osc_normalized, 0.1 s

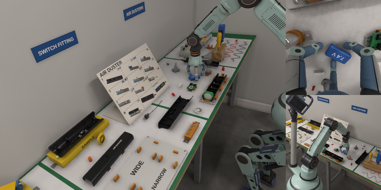R 489 87 820, -3 -7 -100, 41 91 -7, 59, tips 0 -37 147, 32 18 147, -33 19 147. Base. Camera -186 1091 1498, 65 -52 -55, -68 -72 -12

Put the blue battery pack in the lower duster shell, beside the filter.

[0.000, 0.000, 0.000, 0.000, 0.000, 0.000, 0.32, 0.000, 0.000, 0.000, -0.083, -0.045, 0.000, 0.083, -0.044, 0.000, 0.000, 0.000, 0.000]
